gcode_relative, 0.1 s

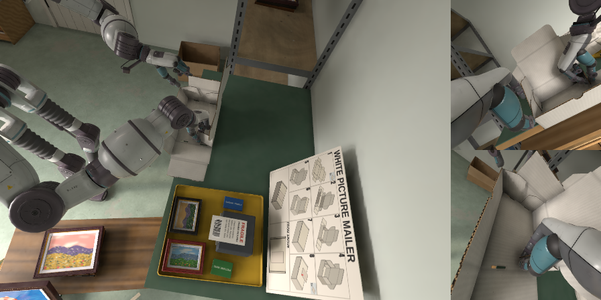R 745 -24 872, 21 -16 -96, 41 91 -6, 0, tips 21 39 153, 26 57 151, 8 57 78. L 627 184 952, 60 1 -80, -80 -1 -60, 32, tips 22 -22 153, 21 -95 155, 9 -54 93. Base. Camera 818 -557 1692, 4 51 -86, 98 14 12

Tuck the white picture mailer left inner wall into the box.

T2 G91 G1 X8.8 Y-2.2 Z-0.9 A0.0 B0.0 C0.0 S32.8
